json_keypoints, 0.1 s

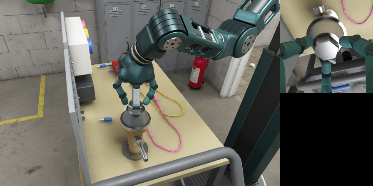R 610 38 207, 0 -1 -100, -63 78 0, 52, tips 0 -34 152, 29 17 153, -30 17 152. Camera 782 454 583, -32 -73 -60, -92 39 3
{"arm": {"points": [610.2, 39.1, 326.5, 632.4, 10.4, 206.7, 587.5, 66.2, 206.4], "thumb": [0.0, -34.2, 152.4], "index": [29.1, 16.8, 152.8], "middle": [-29.9, 17.2, 152.5]}}

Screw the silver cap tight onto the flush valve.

{"arm": {"points": [609.2, 37.9, 326.5, 630.5, 22.9, 206.6, 588.0, 51.3, 206.4], "thumb": [0.0, -22.2, 152.4], "index": [18.1, 10.8, 152.8], "middle": [-19.9, 11.3, 152.5]}}
